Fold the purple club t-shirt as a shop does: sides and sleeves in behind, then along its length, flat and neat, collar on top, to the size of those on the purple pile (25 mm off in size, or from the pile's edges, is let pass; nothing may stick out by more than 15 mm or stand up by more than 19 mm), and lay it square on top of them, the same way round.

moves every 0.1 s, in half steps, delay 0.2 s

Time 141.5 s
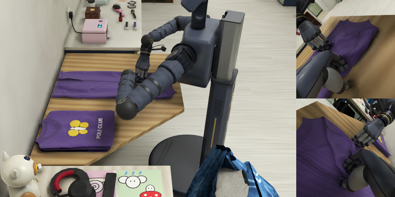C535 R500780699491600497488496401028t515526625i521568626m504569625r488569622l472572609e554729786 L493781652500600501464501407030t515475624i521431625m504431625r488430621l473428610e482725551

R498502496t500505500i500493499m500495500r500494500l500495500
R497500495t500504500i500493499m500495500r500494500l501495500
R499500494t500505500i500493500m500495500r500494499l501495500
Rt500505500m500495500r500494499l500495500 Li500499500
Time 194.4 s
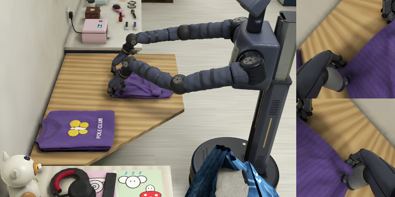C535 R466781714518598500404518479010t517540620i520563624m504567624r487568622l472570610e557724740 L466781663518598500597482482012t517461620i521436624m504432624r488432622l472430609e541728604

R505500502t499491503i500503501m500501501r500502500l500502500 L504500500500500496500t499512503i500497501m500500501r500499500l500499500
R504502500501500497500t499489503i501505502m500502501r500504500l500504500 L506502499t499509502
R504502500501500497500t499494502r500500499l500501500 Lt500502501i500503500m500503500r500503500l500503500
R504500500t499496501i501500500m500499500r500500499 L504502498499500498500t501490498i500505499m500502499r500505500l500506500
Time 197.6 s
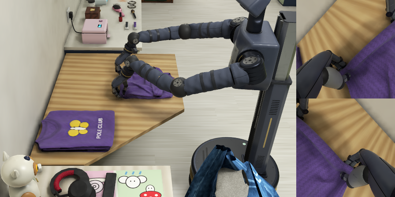C535 R471779715521598501404521479004t518541622i523560625m505560624r487557623l473557609e560723745 L471779662522598501596479482004t517457621i521438625m504439625r487444622l472442609e541729600

R509468500500500504500t502529485 L509468500l500501500
R512462501500500504500 L511464499500500504500
R512460501498500505500 L511458499500500504500
R511456499498500505500 L513454500499500507500
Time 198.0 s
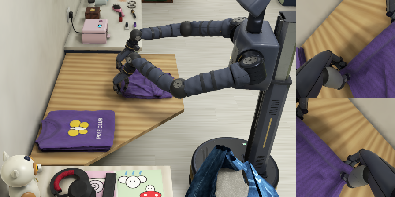C535 R473773715518598501404518479003t518541622i523560625m505560624r487557623l473557609e562721749 L472773662518598501597482482003t517457621i521438625m504439625r487444622l472443609e541728597

R513452499501500506500 L513452500499500507500
R515448500501500506500 L513450500501500506500e495482480
R515448500499500507500 L513448500501500506500
R514448502499500507500 L515448500499500507500
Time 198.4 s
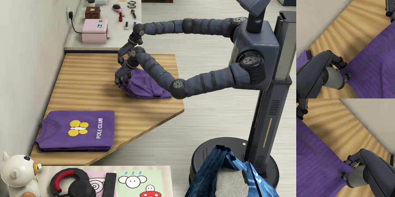C535 R475763715513599501403513479003t518542622i523560625m505560625r487557623l473557609e564718754 L475763662513599501598487482003t517457621i521438625m504439625r487444622l472443609e540726593

R514450502499500507500 L515448500499500507500
R513450500501500506500m500490496 L513450500499500507500
R513452499501500506500 L513454500501500506500
R511456499501500506500r500497499l500499500e509478515 L512456501501500506500
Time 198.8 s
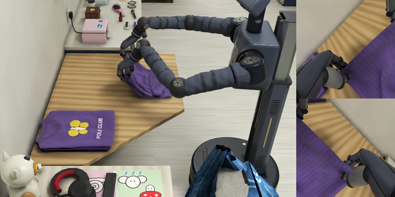C535 R478752715508600500402508480003t518542622i523560625m505560625r487557623l473557609e567715759 L478752662508600500598493482003t517457621i521438625m504439625r487444622l472443609e539722590

R509462500500500504500 L511460499500500504500
R509466500500500504500 L509466500500500504500
R509470500 L509472500
R507476501499500503500 L506478499499500503500
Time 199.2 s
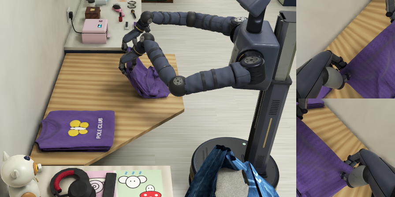C535 R480743715503600501402503480003t518542622i523560625m504560625r487556623l473556609e569711761 L480743662503600500598497482003t517457621i521438625m504439625r487444622l472443609e539719589

R504484500 L504484498
hold
hold
hold
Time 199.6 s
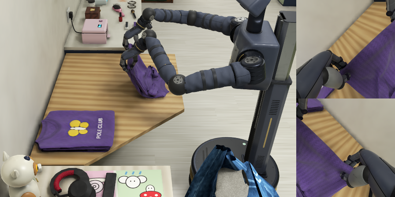C535 R481740715502600500402502480003t518542622i523560625m504560625r487556623l473556609e569710762 L481740662502600500598498482003t517457621i521438625m504439625r487444622l472443609e538718589

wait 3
R502492499501500502500 L504492500501500502500
R506484499 L507484501
R509476500499500503500 L509476500499500503500
R512472501499500503500 L511472499499500503500
